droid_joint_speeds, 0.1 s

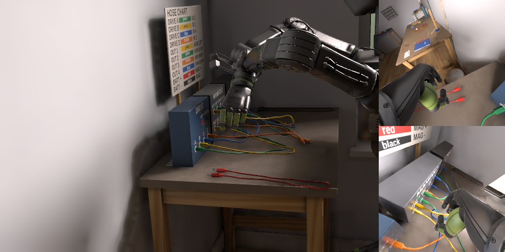R joints 119 3 -112 78 -82 105 -21, 518 -57 139, 23 5 -97, 1 -100 -4, 9, tips 17 30 106, 18 64 108, 7 44 74, -10 40 64, -21 39 59. L joints 128 42 -121 111 -94 104 -26, 468 285 138, 24 0 -97, 1 -100 1, 9, tips 18 -30 106, 18 -65 108, 7 -43 74, -10 -40 66, -22 -39 59. Torso joints 256. Base. Camera 136 1535 504, 32 -91 -26, -95 -31 -7

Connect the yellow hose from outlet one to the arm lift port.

[0.05, 0.05, 0.04, 0.16, 0.01, 0.01, 0.07, 0.90, 0.000, 0.000, 0.000, 0.000, 0.000, 0.000, 0.000, 0.000, 0.000, 0.000, 0.000, 0.000, 0.000, 0.000, 0.000, 0.00, 0.00, 0.00, 0.00, 0.00, 0.00, 0.00, 0.90, 0.000, 0.000, 0.000, 0.000, 0.000, 0.000, 0.000, 0.000, 0.000, 0.000, 0.000, 0.000, 0.000, 0.000, 0.000, -0.001, 0.000, 0.000, 0.00]
